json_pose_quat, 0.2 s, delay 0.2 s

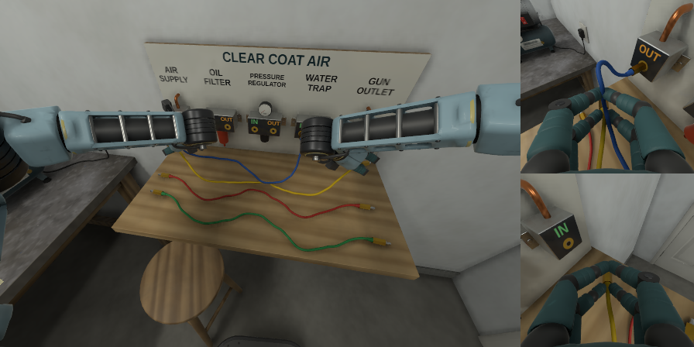R 546 -244 122, 41 -72 -55, -87 -50 1, 0, tips 19 -3 129, 19 6 130, -19 9 131, -19 -9 131. L 593 301 122, 52 65 -55, 78 -63 -1, 0, tips 18 -1 129, 19 -10 129, -19 -14 131, -19 5 131. Base. Head 4 45. Camera 135 6 461, 70 5 -71, 7 -100 0
{"right": {"position": [0.546, -0.244, 0.122], "rotation": [0.239, 0.764, -0.439, 0.408], "gripper": 0.000, "thumb": [0.019, -0.003, 0.129], "index": [0.019, 0.006, 0.130], "middle": [-0.019, 0.009, 0.131], "ring": [-0.019, -0.009, 0.131]}, "left": {"position": [0.593, 0.301, 0.122], "rotation": [0.207, -0.795, -0.378, -0.427], "gripper": 0.000, "thumb": [0.018, -0.001, 0.129], "index": [0.019, -0.010, 0.129], "middle": [-0.019, -0.014, 0.131], "ring": [-0.019, 0.005, 0.131]}, "base": [0.000, 0.000, 0.000], "head": [0.069, 0.784]}

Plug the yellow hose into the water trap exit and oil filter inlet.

{"right": {"position": [0.542, -0.192, 0.154], "rotation": [0.139, 0.844, -0.251, 0.453], "thumb": [0.019, 0.029, 0.102], "index": [0.019, -0.039, 0.082], "middle": [-0.019, -0.040, 0.081], "ring": [-0.019, 0.039, 0.081]}, "left": {"position": [0.581, 0.259, 0.157], "rotation": [0.098, -0.861, -0.180, -0.466], "thumb": [0.018, -0.032, 0.102], "index": [0.019, 0.034, 0.086], "middle": [-0.019, 0.035, 0.085], "ring": [-0.019, -0.041, 0.079]}}
